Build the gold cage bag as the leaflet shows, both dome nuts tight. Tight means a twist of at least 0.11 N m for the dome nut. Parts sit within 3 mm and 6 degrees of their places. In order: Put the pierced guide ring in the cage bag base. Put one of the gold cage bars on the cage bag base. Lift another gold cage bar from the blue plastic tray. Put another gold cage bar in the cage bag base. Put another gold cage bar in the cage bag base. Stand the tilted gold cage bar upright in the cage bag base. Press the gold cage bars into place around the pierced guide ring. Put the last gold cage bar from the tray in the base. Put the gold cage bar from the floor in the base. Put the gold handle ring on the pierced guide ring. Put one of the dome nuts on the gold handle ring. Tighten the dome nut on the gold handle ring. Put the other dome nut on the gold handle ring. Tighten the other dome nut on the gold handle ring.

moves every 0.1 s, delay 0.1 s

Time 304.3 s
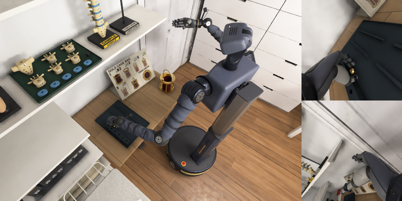C555 R550678551419504442442509581096t515488623i521606624m504606625r487607622l472604602e664720530 L427802400487599489565500424030t515475625i524431626m507431625r490460566l479460559e517739349

Lt500495500i500506500m500505500
Lt500495500i500506500m500505500
Lt500495500i500506500m500505500
Lt500500499i500506500m500500499
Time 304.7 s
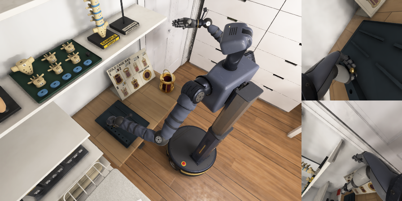C555 R550678551419504442442509581096t515488623i521606624m504606625r487607622l472604602e664720530 L427802400487599489565500424016t515469625i524439626m506437626r490460566l479460559e517739349

Lt500500499m500500499
Lt500493498i500502499m500504499r500500499
Lt501488498i499501499m500506499r500500497l500500498
L500498500t501490498m500505499
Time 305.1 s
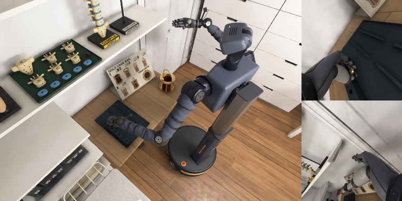C555 R550678551419504442442509581096t515488623i521606624m504606625r487607622l472604602e664720530 L427802400487599489565500424014t515469624i524444626m506437625r490460566l479460559e517739349

L501490501t500492498r500500497l500500497
L502479502i500502499m500506497r500500497
L505467505r500500497l500500498
L510460511499501500500r500500497l500499498
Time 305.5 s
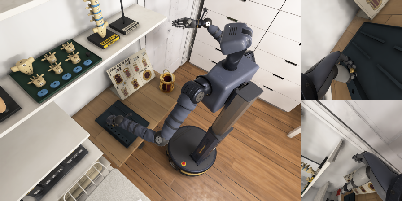C555 R550678551419504442442509581096t515488623i521606624m504606625r487607622l472604602e664720530 L427797400487599489565500424013t516467625i523443626m506437626r490460562l479460556e517738348

L521460523t500492498r500499498l500499498
L532465535500501499500t500491497i499502499m499506498r500499498l500499498
L539472542500501499500t500490497m499507498r500499498l500499498
L541478546r499499498l500499498
